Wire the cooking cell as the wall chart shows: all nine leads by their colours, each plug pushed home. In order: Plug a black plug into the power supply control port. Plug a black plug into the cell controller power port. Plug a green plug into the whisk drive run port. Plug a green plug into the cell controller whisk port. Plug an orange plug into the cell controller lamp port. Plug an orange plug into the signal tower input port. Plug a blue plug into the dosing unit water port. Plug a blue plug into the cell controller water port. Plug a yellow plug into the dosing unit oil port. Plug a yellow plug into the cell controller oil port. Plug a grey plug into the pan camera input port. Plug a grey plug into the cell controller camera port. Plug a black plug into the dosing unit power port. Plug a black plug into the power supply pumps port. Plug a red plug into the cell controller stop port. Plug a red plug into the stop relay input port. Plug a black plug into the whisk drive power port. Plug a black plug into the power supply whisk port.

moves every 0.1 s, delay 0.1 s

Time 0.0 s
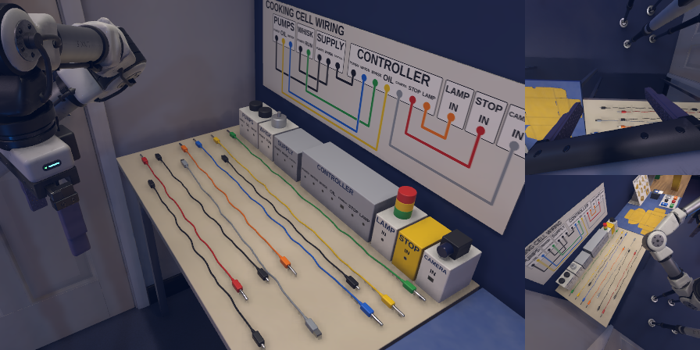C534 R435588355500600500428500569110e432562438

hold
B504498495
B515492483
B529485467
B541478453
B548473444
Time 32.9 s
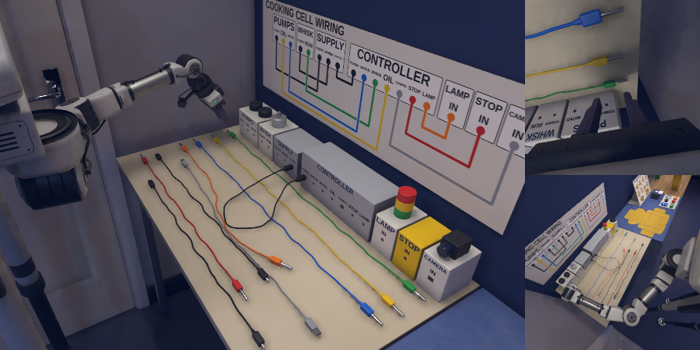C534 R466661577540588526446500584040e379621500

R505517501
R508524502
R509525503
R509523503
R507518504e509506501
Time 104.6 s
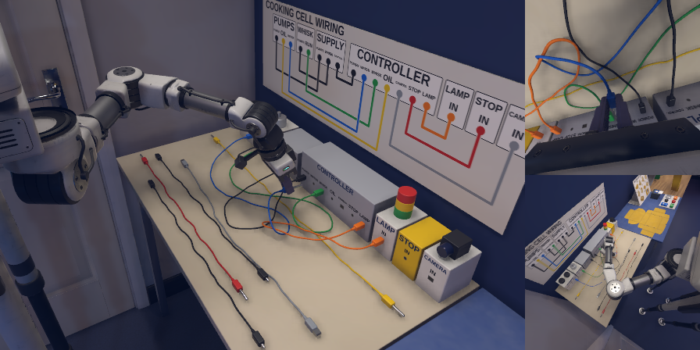C534 R517664481531594515453501588013e415603502

R510510517501493500500
R507506511
R504503506
hold
hold
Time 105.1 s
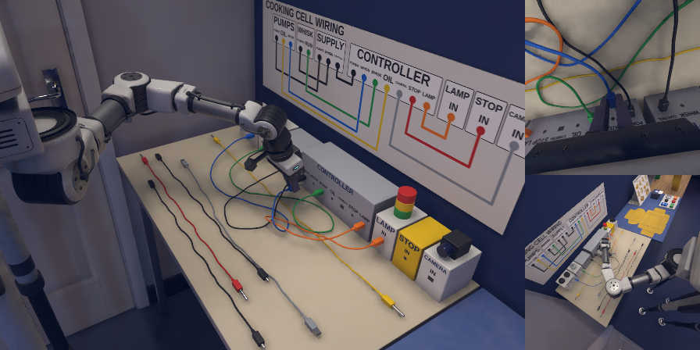C534 R521668486530594518448501585013e417605502

R500500500
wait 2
R505500497
R509500495
R510500496
R508500500
R507500503
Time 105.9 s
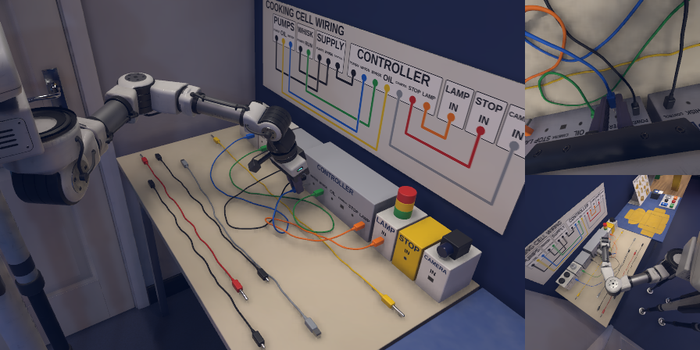C534 R524668485530594518448501585013e421606501

R507500504
R508500505501500499500e505498499
R510500506501500498500e507498500
R513499507e508498498
R512499507
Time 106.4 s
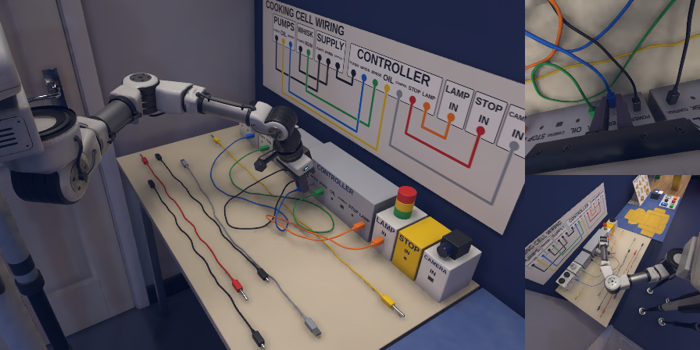C534 R528668488531594518448501585013e424606501

R511499507
R511499506
R511499507
R510499505
hold
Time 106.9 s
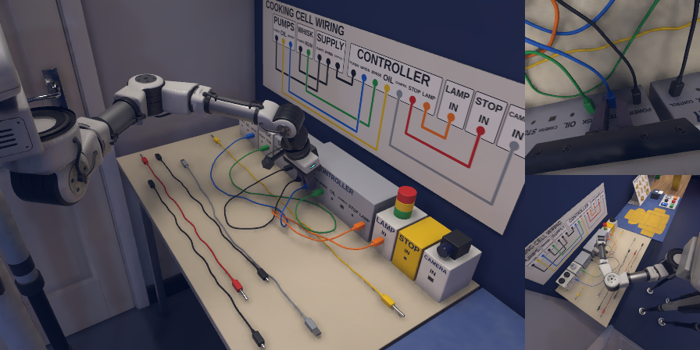C534 R532668490530594518448501585013e427606500

R506499503
hold
hold
hold
hold
